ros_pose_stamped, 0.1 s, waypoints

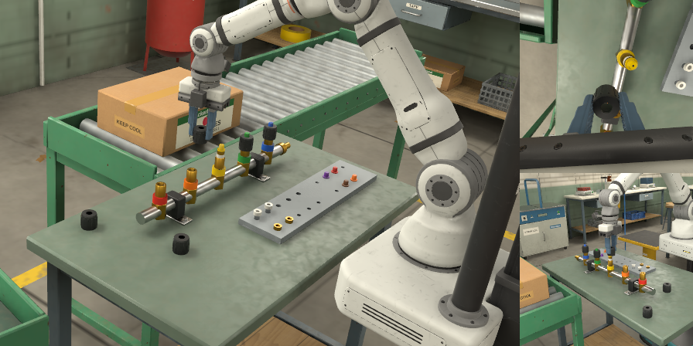R 648 76 174, 0 0 -100, -95 -32 0, 32. Base. Camera -378 1245 866, 52 -73 -45, -77 -63 12
pose: {position: {x: 0.6481, y: 0.0759, z: 0.1742}, orientation: {x: -0.813, y: 0.582, z: -0.001, w: 0.001}}
gripper: {position: 0.0320}
base: {forward: 0.0000, left: 0.0000, turn_left: 0.000}

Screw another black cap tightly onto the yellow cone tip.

pose: {position: {x: 0.6294, y: 0.0405, z: 0.1841}, orientation: {x: -0.861, y: 0.508, z: 0.002, w: -0.001}}
gripper: {position: 0.0204}
base: {forward: 0.0003, left: 0.0000, turn_left: 0.000}
